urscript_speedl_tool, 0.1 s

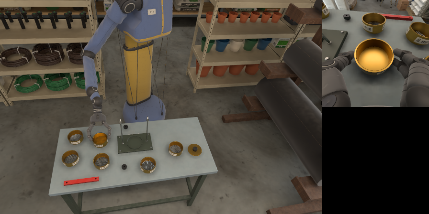R -349 1305 890, 14 59 -80, -98 -1 -19, 103, tips 0 -67 177, 15 58 178, -15 58 178. Base. Camera 1345, 5 73 68, 100 -8 0

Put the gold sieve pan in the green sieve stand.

speedl(in_tool([-0.007, 0.000, 0.012, 0.00, 0.00, 0.00]), a=5)
rq_move(100)
set_thumb([0.000, -0.015, 0.000])
set_index([0.000, 0.020, -0.005])
set_middle([0.000, 0.016, -0.005])
set_base([0.000, 0.000, 0.00])
